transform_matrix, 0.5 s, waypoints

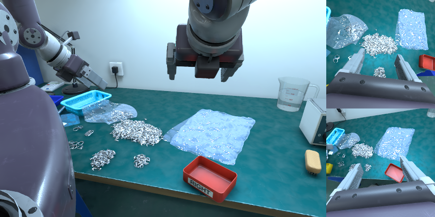R 415 7 346, 40 65 -65, 83 -56 -5, 94. L 279 368 245, 64 15 -75, 35 -93 11, 76. Camera 152 -305 464, 45 78 -44, 86 -51 -2
right matrix: 0.390 0.828 0.402 0.415 0.516 -0.559 0.649 0.007 0.763 -0.046 -0.645 0.346; gripper: 0.094
left matrix: 0.682 0.348 0.643 0.279 0.331 -0.931 0.152 0.368 0.652 0.110 -0.750 0.245; gripper: 0.076

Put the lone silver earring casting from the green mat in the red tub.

right matrix: 0.448 0.761 0.469 0.436 0.468 -0.647 0.602 -0.034 0.762 -0.050 -0.646 0.346
left matrix: 0.506 0.770 0.388 0.362 0.756 -0.613 0.231 0.393 0.416 0.177 -0.892 0.199; gripper: 0.040
